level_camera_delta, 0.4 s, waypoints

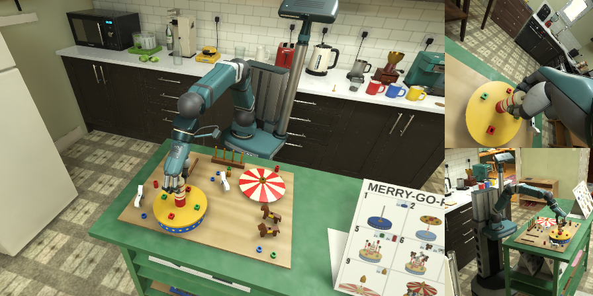R -101 507 480, 2 100 3, -41 3 -91, 26, tips 15 24 124, 21 64 125, 3 66 125. Base. Camera 1543, 3 60 80, 100 -5 0

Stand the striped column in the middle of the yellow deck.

R500517501500500500485t501515496i499489497m501495498 B501500500
